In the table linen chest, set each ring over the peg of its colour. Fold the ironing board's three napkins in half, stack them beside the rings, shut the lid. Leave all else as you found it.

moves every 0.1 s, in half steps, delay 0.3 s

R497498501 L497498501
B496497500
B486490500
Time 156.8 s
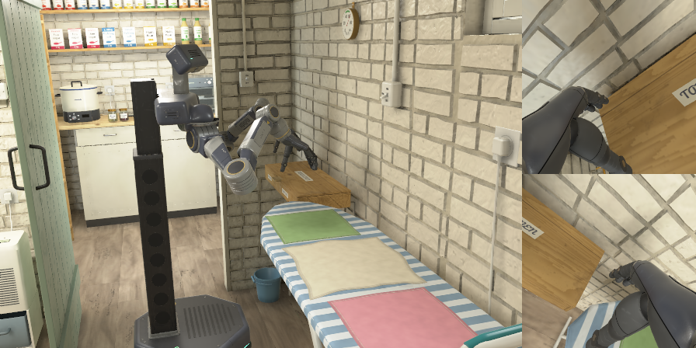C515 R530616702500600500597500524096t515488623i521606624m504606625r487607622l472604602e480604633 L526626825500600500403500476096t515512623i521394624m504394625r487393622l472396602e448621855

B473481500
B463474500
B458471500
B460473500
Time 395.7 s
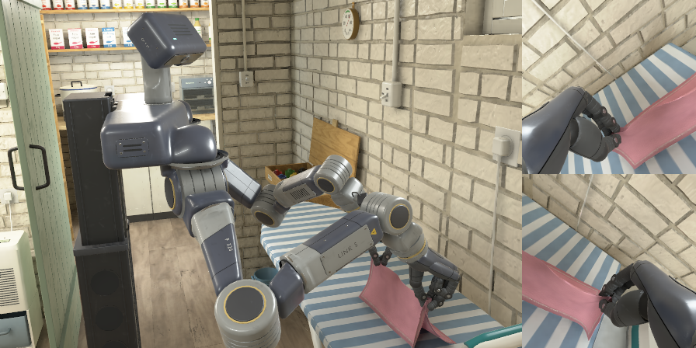C515 R577623467497600505597501526000t519544623i525556626m506549622r490543556l478542550e493598415 L567622514502600493403500477000t516469624i522456624m506456623r490457556l478458551e504608571

R494472501 L498472503
R497474501502500501500t499522489 L499474502497500501500
R497484501 L499484502
Rt499522489
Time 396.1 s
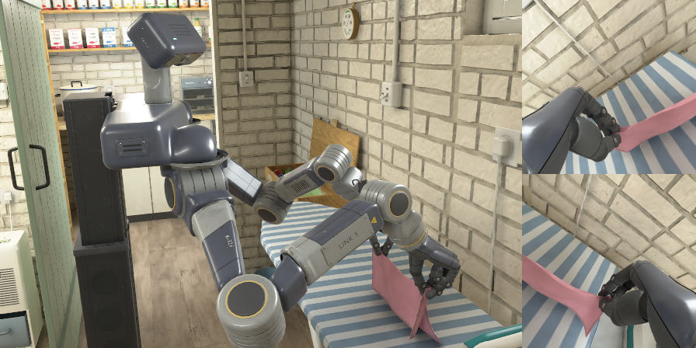C515 R577617467497600507597501525000t519544623i526556626m505546621r490543556l478542550e494596414 L568616515502600491403500476000t516469624i522456624m506456623r490457556l478458551e505605571

hold
hold
hold
R494494513501488498500 L491498525e501504522
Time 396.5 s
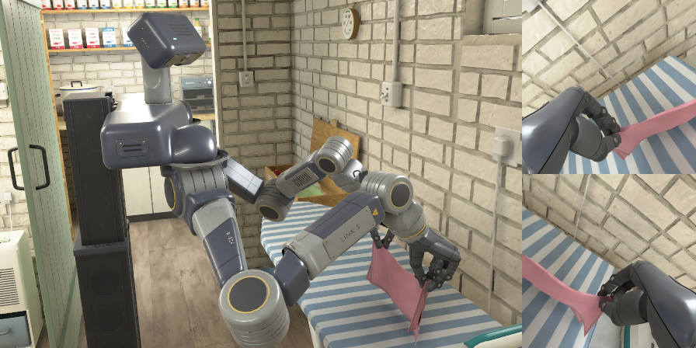C515 R577614467496600508597502525000t519544623i527555626m505546621r490543556l478542550e495594414 L568612515502599490403499476000t516469624i522456624m506456623r490457556l478458551e506604570

R492490524501474498500 L488496546
R493490531501470498500 L485496554
R492492532501472498500e512494503 L485498554
R492496532501484498500 L484498556
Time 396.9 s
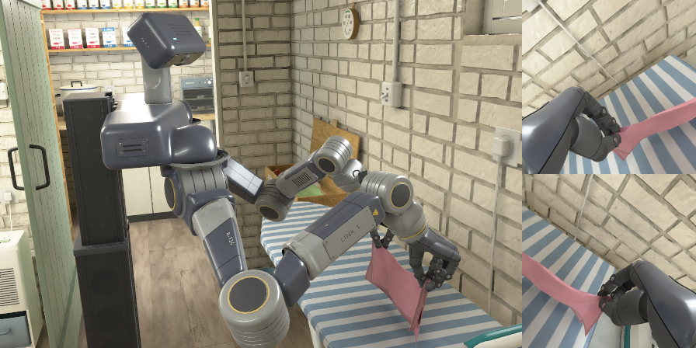C515 R576614468496600508596501528000t519544623i527555626m505546621r490543556l478542550e495594414 L567612517502599490403500476000t516469624i522456624m506456623r490457556l478458551e506604572

R490498531 L484498556
R488500535498500499500m500495498 L486500557
R489500536 L486500560
R491498537 L485500561
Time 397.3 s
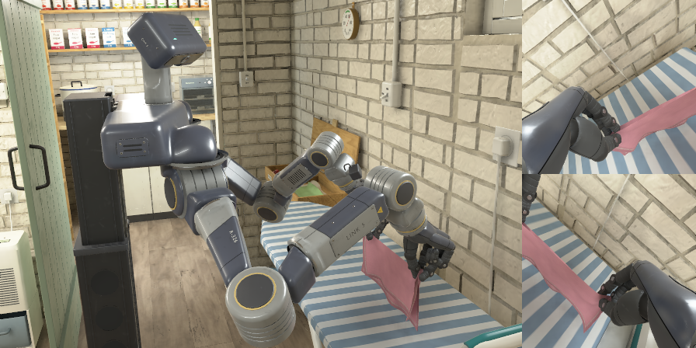C515 R575612475496600509589500546000t520545622i528556626m505546621r490543556l478542550e498593415 L565612528502599489403500476000t517469624i522455624m506456623r490457556l478458551e504608580

R490498539i492482493 L485500561
R487500539m499495497e519492507 L484498563
R488500542i492481492 L484500563i496512494
R489498545i494479492 L485500561
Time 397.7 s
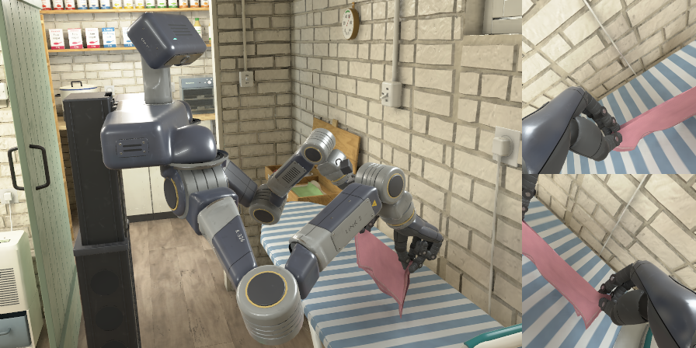C515 R573612485496600509588499547000t520546622i528557627m506545621r490543556l478542550e502594417 L562612539502599489403500477000t519468624i522455624m506456624r490457556l478458551e500612587

R488498546t499520490 L484500563e481510535
R485500550 L484498563i495511494e479510537
R485500554i499477491 L485498561
R486498557 L485500561
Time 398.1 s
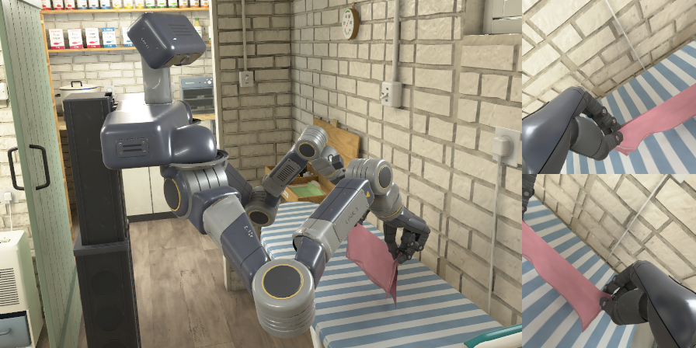C515 R570612496496600509588499547000t519547622i521560627m504543620r490543556l478542550e507592420 L559612550502599489403500477000t521468623i523455624m506456624r490457556l478458551e496616593

R484498560 L485500559i494511495
R482500567i491480492e543488536 L484500556
R482498571i489482493m501499500e546484543 L484498556
R479498574e546488550 L485498554i496512494
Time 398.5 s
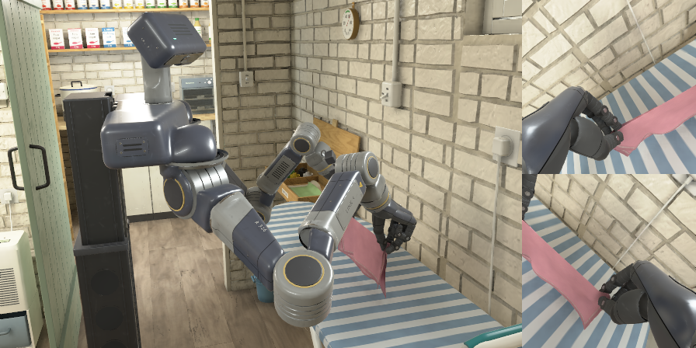C515 R567612508496600508589500547000t522547622i529558627m505542619r490543556l478542550e515591426 L556612563502599490403500476000t521468623i525455624m506456624r490457556l478458551e492618600

R479500572e543490553 L485500550
R486500545i495478491 L491498530
R493498515m499497498
Rt497520490
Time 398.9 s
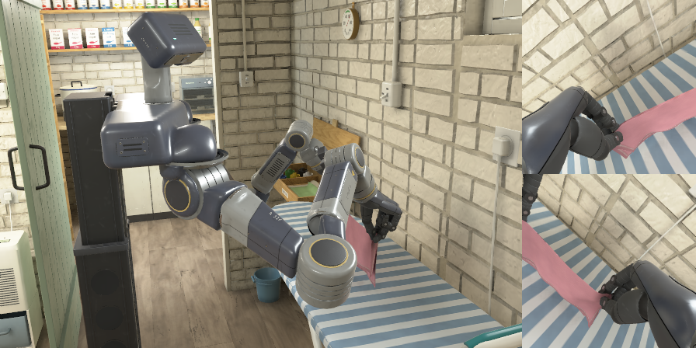C515 R563612524496600508589500546000t520548622i525558627m506543620r490543556l478542550e525589435 L553612575502599490403500476000t520468623i522455624m506458623r490457556l478458551e487621605

Ri489482493
hold
hold
Ri491480492
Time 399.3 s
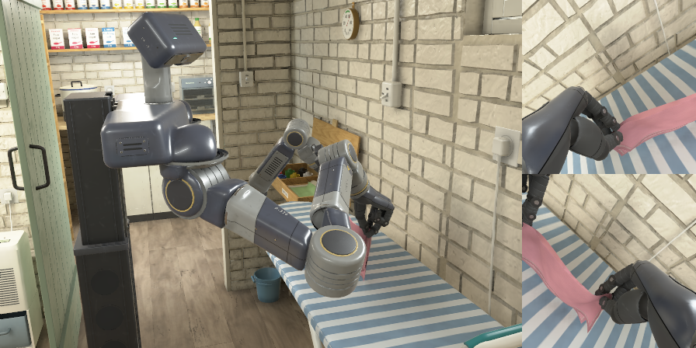C515 R561612529496600508589500546000t520548622i531555627m505541619r490543556l478542550e528588440 L552612579502599490403500476000t520468623i523454624m506458623r490457556l478458551e485621606

L497500501 B500503500
B500508500
Ri500476491m500499500 B500515500
B500521500
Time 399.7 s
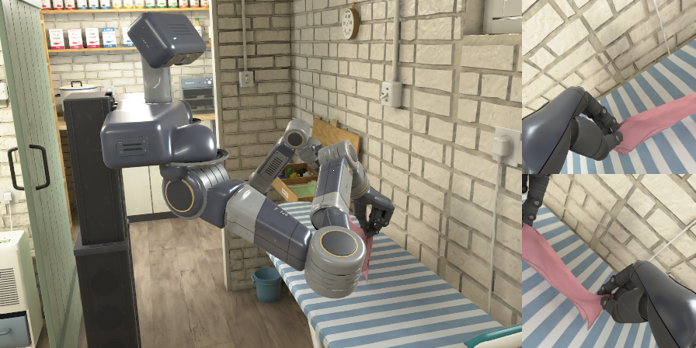C515 R561612529496600508589500546000t518549622i525558627m505541619r490543556l478542550e528588440 L552612578502599490403499476000t520468623i523454624m506458623r490457556l478458551e485621606

L496500507498500499500 B500526500
B500531500
L497498501 B500536500
B500542500
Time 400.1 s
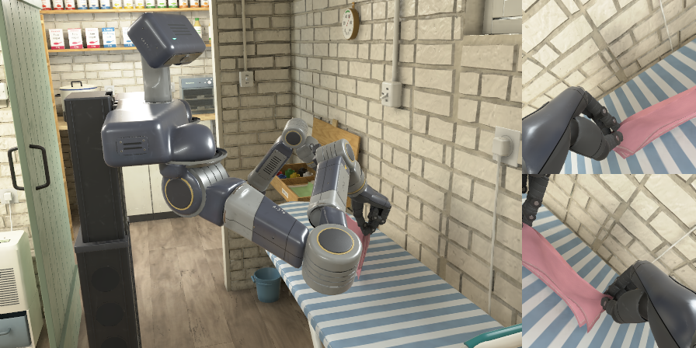C515 R560612535496600508589500546000t517548622i517560628m505539618r490543556l478542550e526588445 L550612584502600490403499476000t520468623i523454624m506458623r490457556l478458551e484621612

B500546500
B500550500
B500555500
B501559500
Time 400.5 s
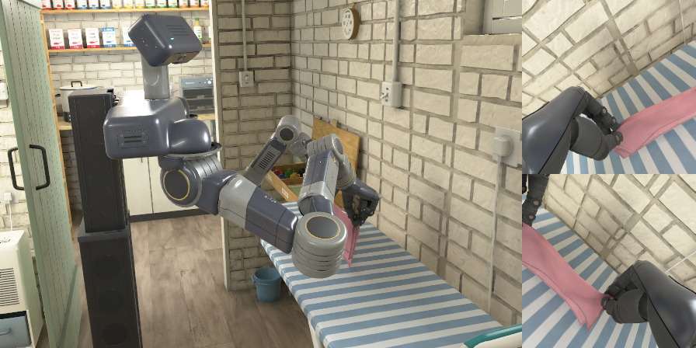C515 R556612550496600508589500546000t517548622i517560628m505539618r490543556l478542550e523588461 L547612599502599490403500476000t520468623i523454624m506458623r490457556l478458551e480621627

B501562500
B500564500
B500567499
B500569500
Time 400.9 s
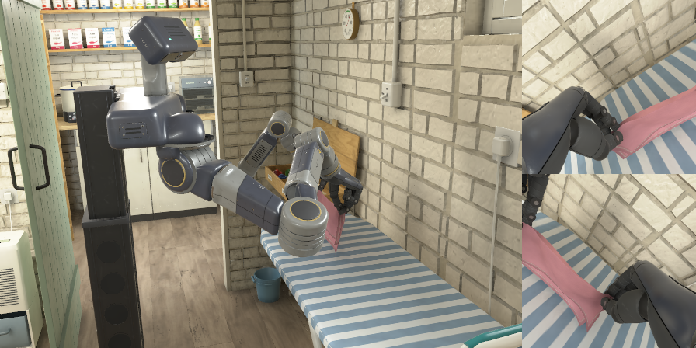C515 R550612574496600508589500546000t517548622i517560628m505539618r490543556l478542550e517588484 L541612623502599490403500476000t520468623i523454624m506458623r490457556l478458551e474621651

B500570500
B500571500
B500572500
B500572500
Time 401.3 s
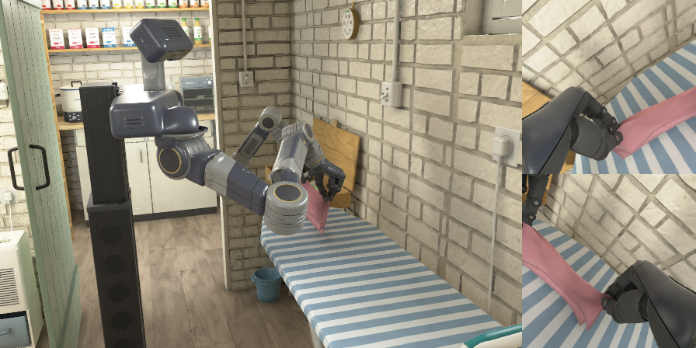C515 R543612602496600508589500546000t517548622i517560628m505539618r490543556l478542550e510588513 L534612651502599490403500476000t520468623i523454624m506458623r490457556l478458551e467621679

B501572500
B501571500
B500569500
B500567500
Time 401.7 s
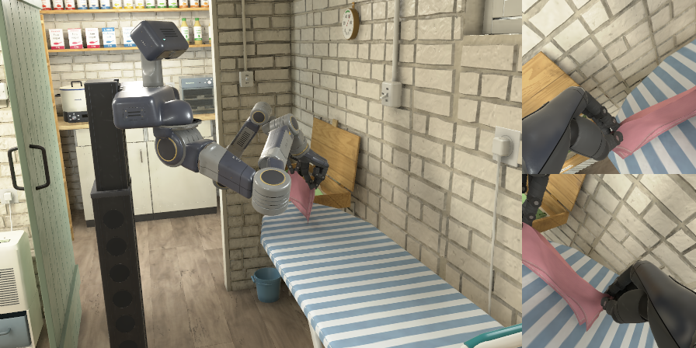C515 R536612634496600508589500546000t517548622i517560628m505539618r490543556l478542550e502588544 L526612683502599490403500476000t520468623i523454624m506458623r490457556l478458551e459621710

B500565500
B500563499
B500560499
B500556500
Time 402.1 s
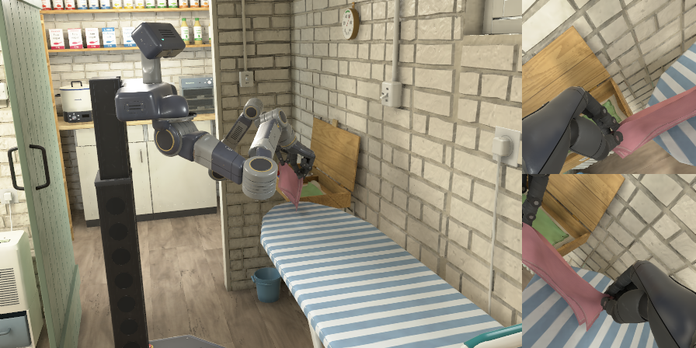C515 R529612664496600508589500546000t517548622i517560628m505539618r490543556l478542550e495588574 L519612713502599490403500476000t520468623i523454624m506458623r490457556l478458551e452621740

B500552500
B500548500
B500543500
B500538500
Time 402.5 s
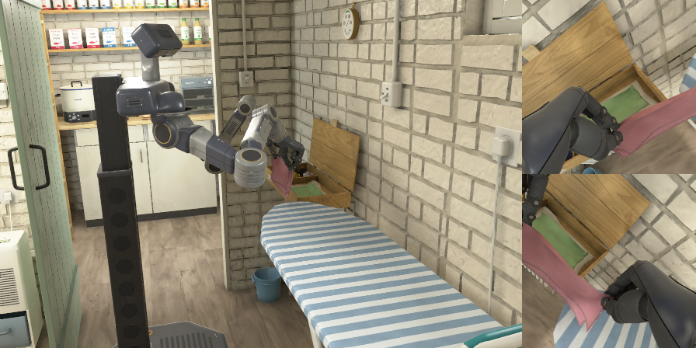C515 R522612690496600508589500546000t517548622i517560628m505539618r490543556l478542550e488588600 L513612739502599490403500477000t520468623i523454624m506458623r490457556l478458551e446621766

B501533500
B501527500
B500522500
B500516500
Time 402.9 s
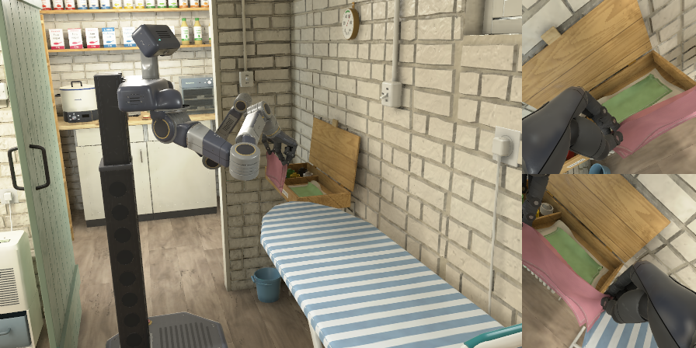C515 R517612709496600508589500546000t517548622i517560628m505539618r490543556l478542550e484588619 L508612758502599489403500477000t520468623i523454624m506458623r490457556l478458551e441621785

B500510500
B500505500
hold
hold
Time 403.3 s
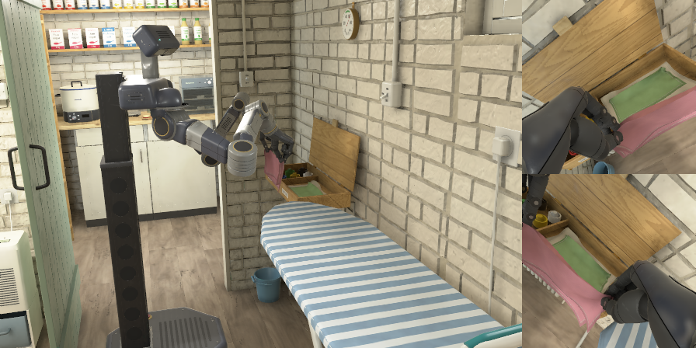C515 R515612719496600508589500546000t517548622i517560628m505539618r490543556l478542550e481588629 L506612768502599489403500477000t520468623i523454624m506458623r490457556l478458551e439621795

hold
hold
hold
hold
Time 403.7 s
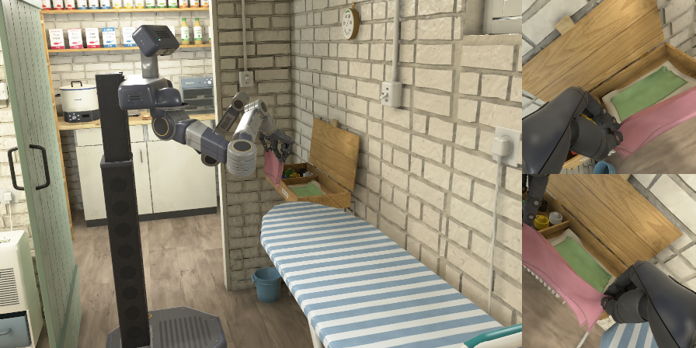C515 R515612720496600508589500546000t517548622i517560628m505539618r490543556l478542550e481588630 L505612769502599490403500477000t520468623i523454624m506458623r490457556l478458551e439621797

R495516504 L495516504
R493532507 L494532506
R493538507 L494540506
R494538506 L495540504
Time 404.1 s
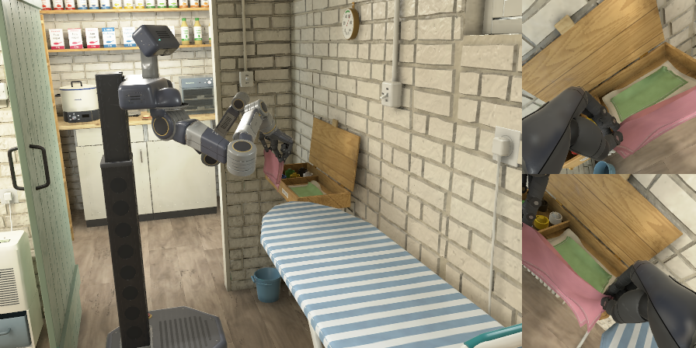C515 R515612720496600508589500546000t517548622i517560628m505539618r490543556l478542550e481588630 L505612769502599490403500477000t520468623i523454624m506458623r490457556l478458551e439621797

R496540502 L496540502
R498542499e489518495 L497540501
R498542499 L499542502
R500540500 L500542500
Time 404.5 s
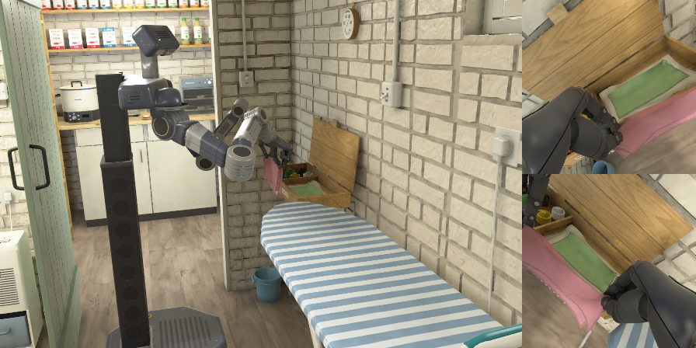C515 R514620721496600508589500546000t517548622i517560628m505539618r490543556l478542550e479593631 L505620770502599490403500476000t520468623i523454624m506458623r490457556l478458551e432627795

R502534501 L502536501501498498500
R506530501501500498500 L505530503
R516526505500500496500 L516526505500500496500
R526522507501500494500 L526524507501500494500
